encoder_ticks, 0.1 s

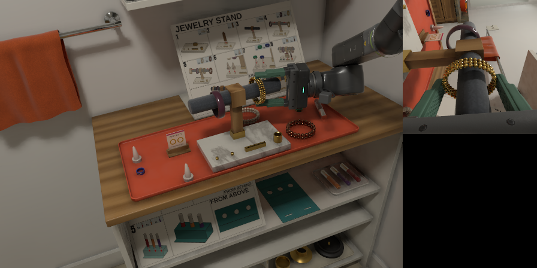R joints -13 38 84 93 85 -31, 490 331 149, -13 99 0, 0 0 100, 71. Torso joints 253. Base. Camera -316 320 569, 81 18 -56, 15 -98 -11
1900,2476,2999,3106,3019,1690,71,253,0,0,2048

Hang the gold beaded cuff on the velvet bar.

1884,2477,3009,3116,3005,1679,63,253,0,0,2048
